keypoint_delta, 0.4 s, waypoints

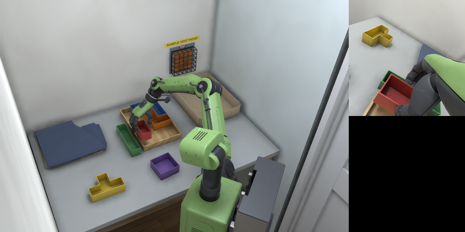R -123 1192 1295, 3 99 -11, -88 -3 -48, 43, tips 16 16 124, 20 74 125, 4 74 125, -12 73 122. Base. Camera 1305, 2 65 76, 100 -2 0

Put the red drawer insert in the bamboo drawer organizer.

R511511507480500493508499505t500541486i500477493m501487496r500493498 B500500500
